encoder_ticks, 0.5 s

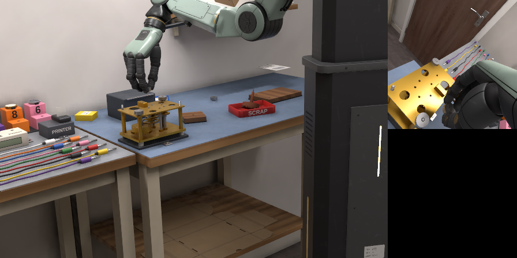R joints -39 27 77 38 -103 -85, 420 427 142, 1 0 -100, -68 73 -1, 12, tips 20 41 148, 31 73 150, 7 71 149, -13 51 67. Torso joints 809. Base. Camera -1268 537 510, 95 -14 -29, -15 -99 -4
1606,2355,2922,2476,876,1081,12,20,41,148,31,73,150,7,71,149,-13,51,67,809,0,0,2048

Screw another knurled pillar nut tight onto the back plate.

1494,2386,2855,2476,923,1089,0,21,58,143,30,64,147,8,64,146,-13,51,68,809,0,0,2048
